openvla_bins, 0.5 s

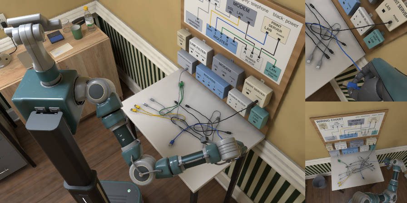R 334 244 1186, 11 73 67, 53 -61 58, 3, tips 19 35 124, 16 60 126, 7 45 63, -10 43 56, -22 42 51. Base. Camera 1248, -8 -64 -76

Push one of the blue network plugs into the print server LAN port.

128 127 129 128 128 128 0 128 128 128 128 128 128 128 128 128 128 128 128 128 128 128 128 128 128
